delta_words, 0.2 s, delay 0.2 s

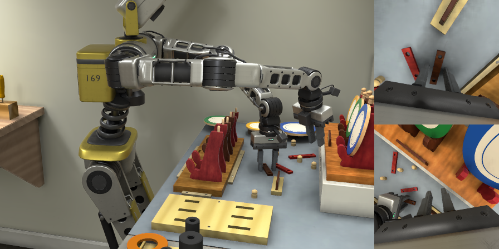R 392 487 1341, 25 95 19, 58 1 -81, 23. L 270 627 1460, 0 100 0, -99 0 -10, 35. Base. Camera 640, 0 31 95, 100 0 0

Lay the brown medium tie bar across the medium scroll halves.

R right 0 L close 35 B500500500
